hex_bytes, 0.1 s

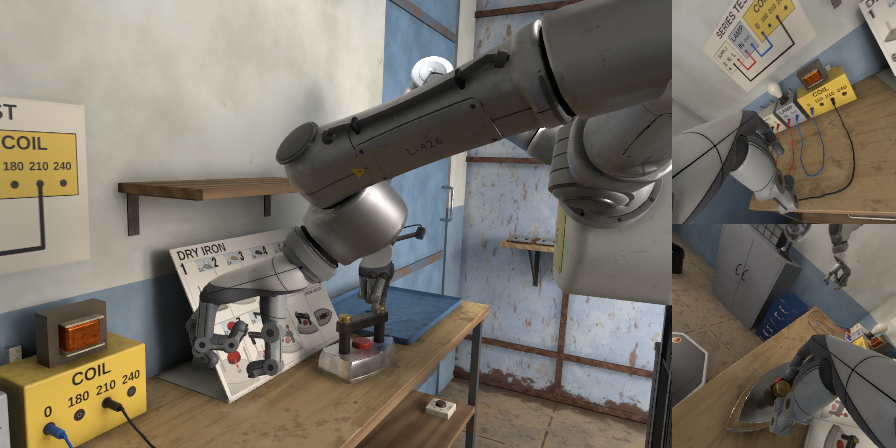R 104 332 1074, 0 100 0, -30 0 -95, 17, tips 16 27 122, 17 74 124, 7 47 79, -11 44 71. L -110 239 537, -16 99 -4, 98 16 -12, 19, tips 16 -26 122, 17 -75 123, 6 -47 80, -11 -43 71. Base. Camera 448, 0 13 99, 100 -3 0

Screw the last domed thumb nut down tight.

800800800800800800E5E8068138008067ED800800800800800800800800800800800800800D12800800800800800800800800800800800800800800800
